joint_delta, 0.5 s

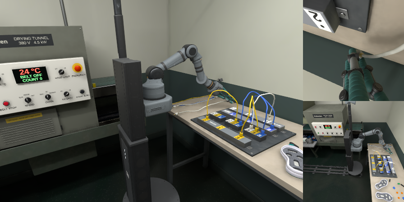R joints -60 68 56 104 37 -40 106, 714 -31 919, 71 -37 -60, -38 52 -77, 16. Torso joints 792. Base. Camera -355 -874 1385, 39 86 -34, 90 -43 -5

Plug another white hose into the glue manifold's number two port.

R643444425404388963548484 B500500500
